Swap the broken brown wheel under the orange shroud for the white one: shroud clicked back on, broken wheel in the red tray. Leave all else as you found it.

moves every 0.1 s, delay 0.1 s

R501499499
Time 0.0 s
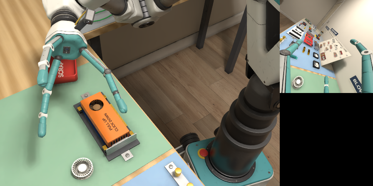C550 R468604326519511403406475478175t500404700i583548700m417548700e501642460

R502499498502500500500t500506500i495497500m505497500
R502498496506500500500t500512500i490494500m510494500
R503497494511500500500t500512500i490494500m510494500
R503497493516501499500t500511500i491495500m509495500
R504499494520502499500t500511500i490495500m510495500
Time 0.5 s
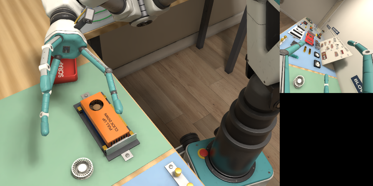C550 R468604325519516403406476477157t500415700i574542700m426542700e499640459

R503501496523502499500t500511500i491495500m510495500
R503504499525503499500t500511500i491495500m509495500
R503507502525503499500t500511500i491494500m509494500
R503510505525503500500t500511500i491494500m509494500
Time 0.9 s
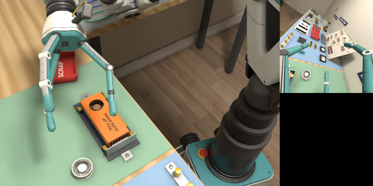C550 R469606325518542411405485474127t500431700i561535700m439535700e486627457

R503511509525503500500t500511500i490494500m510494500
R503513512525504500500t500511500i490495500m510495500
R503515515525505500500t500511500i490495500m510494500
R503517517524505501500t500504500i494497500m506497500
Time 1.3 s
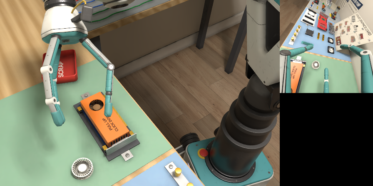C550 R469611328515563424404492474101t500444700i550529700m450529700e480619454

R503519520524505501500t500519498i477486497m523486497
R503520522524505501500t500502500i497498500m502499500
R503521525525505501500t500512498i485491498m515492498
R503522527525505502500t500492501i510506501m490506501
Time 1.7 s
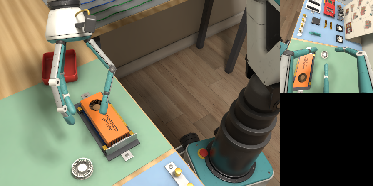C550 R469620337510583446402498479069t500457699i535520699m465520699e474609451

R503523529525505502500e491474500
R503524531524506503500e491465507
R503525533524506503500e491458511
R504525533523506503500e492456511
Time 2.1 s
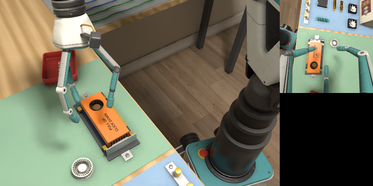C550 R470628347506594467401501484083t500452700i541524699m459524700e472602451

R504525532522506503500e494458508
R503521528519505503500e495462506
R503517522515504503500e497468504
R503510514e499477503
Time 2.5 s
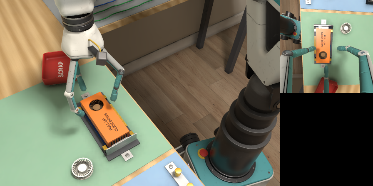C550 R470637359501600492400501491084t500452700i542524699m458524699e469588454

R502505507505501501500
hold
hold
hold
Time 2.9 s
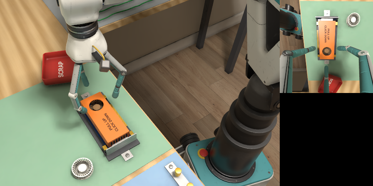C550 R471640364500600500400500493084t500452700i542524699m458524699e469582454

hold
hold
hold
R502498498
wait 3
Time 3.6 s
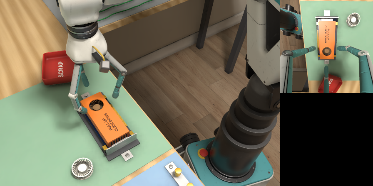C550 R471640363500600500400500493084t500452700i542524699m458524699e469582453

R501500499
R501506500
R500513500500501500500
R499521501
R499526501
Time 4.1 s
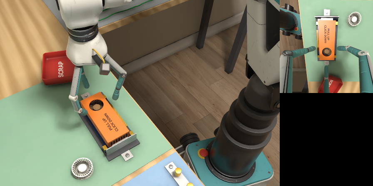C550 R470642364500600500400500494084t500452700i542524699m458524699e469583454

R500525500
R501522500
R501513500
hold
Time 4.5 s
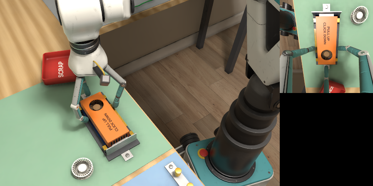C550 R470651364500600500400500494084t500452700i542524699m458524699e470588454

hold
hold
Rt500503500i498499500m502498500
Rt500508500i493496500m507496500
Rt500512500i490494500m510494500
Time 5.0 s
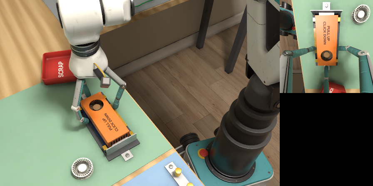C550 R470652364500600500400500494081t500454700i541524699m459523700e470589455

R501499499t500501500i499499500m501499500
Rt500509498i488493498m512493498
Rt500522494i471483492m527485492
Rt500537489i455474484m543475484
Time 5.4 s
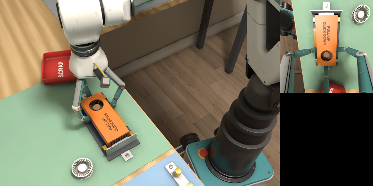C550 R470652364500600500400500494064t500461699i535521699m469518699e470589455

Rt500537489i455473483m541477484
Rt500535490i456472483
Ri457471483m538477485
Rt500533491
R501496499i458471484m537478486
R501495499
R501493499
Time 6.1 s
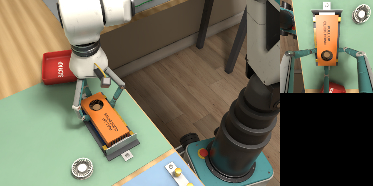C550 R470652364500600500400500494060t500464698i533521699m471517698e470589455

R501491499t500532491i459471484
R501491499
R501492499i460471484m536479486
R501489499
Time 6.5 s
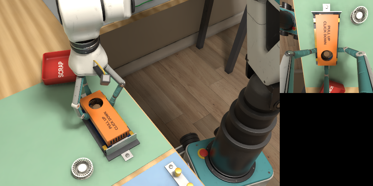C550 R470649364500600500400500494060t500464698i533521699m471517698e470588455

R501485499
R496479499
R489476499
R471480498
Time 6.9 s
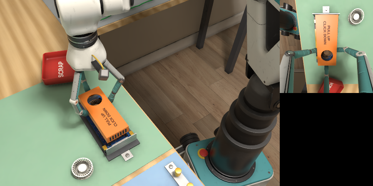C550 R469645364500600500400500494060t500464698i534521699m472517698e469586454

R456489497
R442496496e497495494
R438500495e497497491
R445512496i460470484e497502490
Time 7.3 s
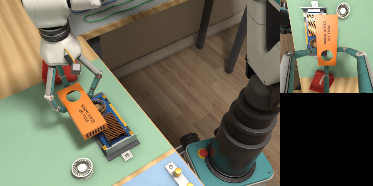C550 R454641363500600500400500494060t500464698i534521699m472517698e468583453

R457524497
R474533498
R487532499
R497526499
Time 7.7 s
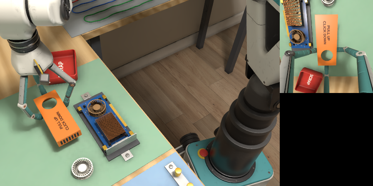C550 R440649362501600500400501494060t500463698i534520699m472517698e468585449

R501519500
hold
R502504499
hold
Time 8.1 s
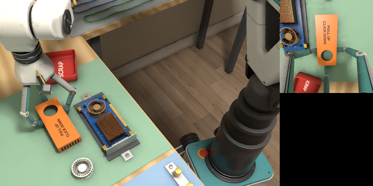C550 R440655362500600500400500494060t500463698i534520699m472517698e468589449

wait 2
Ri459469484m535478487
Rt500517497i478484494m518489495
R501498500t500501500i500500501m500500501
Rt500499500i501501500m499500500
Rt500499500i501501500m499501500
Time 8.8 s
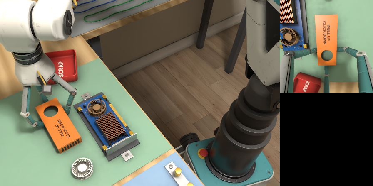C550 R440655362500600500400500494063t500462699i536521700m471518699e468589449

Rt500499499i501500499m499500499
Rt500498500i501500500m498501500
Rt500492500i506503500m490505500
Rt500492501m490505501
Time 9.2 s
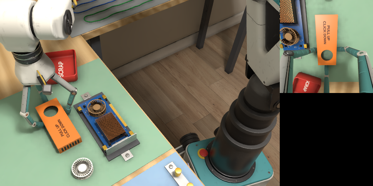C550 R440655362500600500400500494068t500460698i537522699m469519698e468589449

Rt500495501i504502500
Ri500499500
R501497499i499499500
R501488499
R503476499
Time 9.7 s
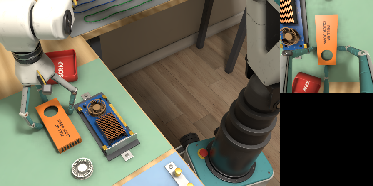C550 R440655362500600500400500494082t500453699i542524699m460524699e468589449

R510463499
R521457500
R539466501e501485509
R556481502e503492512
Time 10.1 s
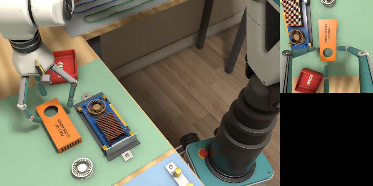C550 R442646362500600500400500494082t500453699i541524699m460524699e468585450

R566494501e503498512
R565501502
R553510501
R537518500
